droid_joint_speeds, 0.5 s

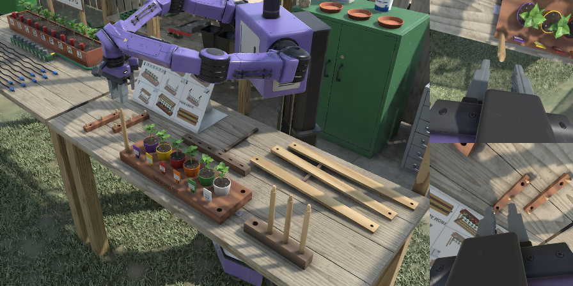R joints 107 19 72 71 -39 -101 0, 584 -81 215, -1 0 -100, 98 -18 -1, 22. L joints 101 13 89 51 -42 -121 -65, 631 95 270, 1 1 -100, -57 82 0, 36. Torso joints 812. Base. Camera 694 1435 1008, -23 -78 -58, -96 29 -1

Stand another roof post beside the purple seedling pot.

[0.00, -0.02, 0.00, -0.01, 0.00, 0.00, 0.01, 0.77, 0.00, 0.03, 0.00, 0.03, 0.00, 0.00, 0.00, 0.62, 0.000, 0.000, 0.000, 0.227]
